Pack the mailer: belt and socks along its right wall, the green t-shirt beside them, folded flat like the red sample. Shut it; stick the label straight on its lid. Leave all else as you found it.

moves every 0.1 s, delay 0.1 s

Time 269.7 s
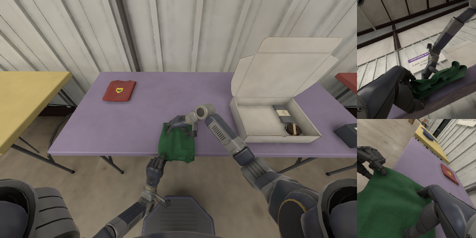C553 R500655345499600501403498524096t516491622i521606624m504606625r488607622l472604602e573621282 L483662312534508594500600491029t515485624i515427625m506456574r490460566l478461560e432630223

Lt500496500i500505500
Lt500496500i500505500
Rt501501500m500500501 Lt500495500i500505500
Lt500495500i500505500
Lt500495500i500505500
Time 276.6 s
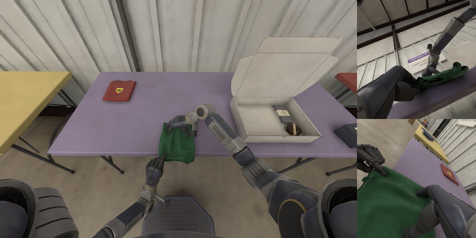C553 R500655345498600501403498524095t516491623i521598626m505606626r488607622l472604602e573621282 L483660312534509594500600491000t514452623i515436627m507455563r490457556l478458551e431629222

R505483498i500501500
R506480497500501500500t499498501i500505499 L500499499
R509480495500504501500t499497501i500506499
R512482493500507501500t499497500i500506499
R514484492501510501500
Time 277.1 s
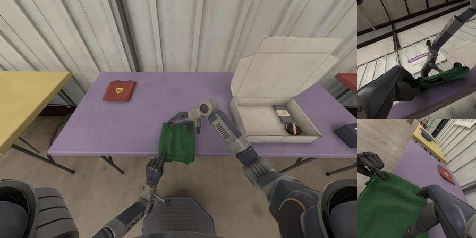C553 R503647343498600501404498527096t516489623i521603625m504606626r488607622l472604602e575621282 L483660312534509594500600491000t514452623i515436627m507455563r490457556l478458551e431629221

R515485491501511501500
R517486490500511502500
R517487490500511502500
R517487490501511501500
R516488490501510501500
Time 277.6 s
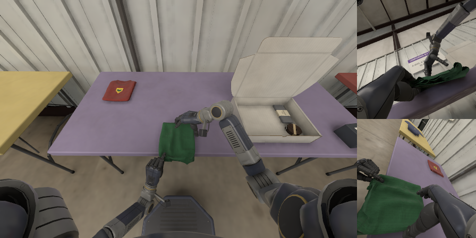C553 R512639339495600502411495546096t515488623i521604625m504606626r488607622l472604602e576625272 L483660312534509594500600491000t514452623i515436627m507455563r490457556l478458551e431629221

R513490492500508501500
R508493494500506500500
R504497497
hold
hold
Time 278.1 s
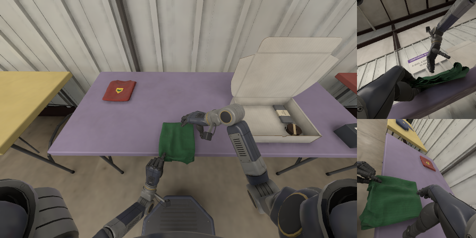C553 R518634336494600504418493557096t515488623i521604625m504606626r488607622l472604602e575628266 L483660312534509594500600491000t514452623i515436627m507455563r490457556l478458551e431629221

hold
hold
R499499499
R498500499
hold
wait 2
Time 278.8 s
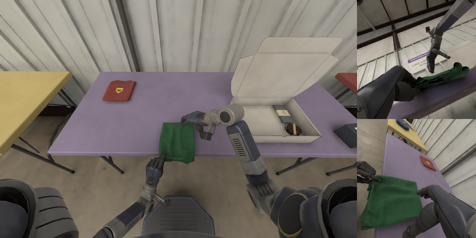C553 R517634336495600504418493557096t515488623i521604625m504606626r488607622l472604602e575628266 L483660312534509594500600491000t514452623i515436627m507455563r490457556l478458551e431629221

Rm500497500
Ri498502499m500476498r500489501l501497502
Ri496502499m501449480r500455492l503473507
Ri495502499m502446460r502435464l506444494
Rm502463457r502448446l507439465
Rr502477457l505462454
Rl501490464
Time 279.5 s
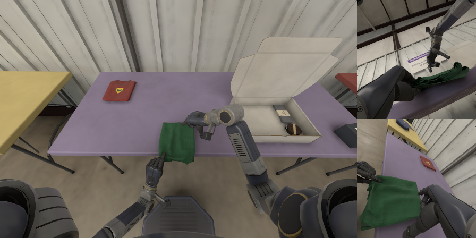C553 R517634336495600504418493557074t515488623i516606624m505547590r489543590l477549597e575628266 L483660312534509594500600491000t514452623i515436627m507455563r490457556l478458551e431629221

Rm501498493l500500487
Rm500500494r500500498l500502495
Rm500500496r500500498
Rr500500498l500501497e491503499
Rr500500498e485505497
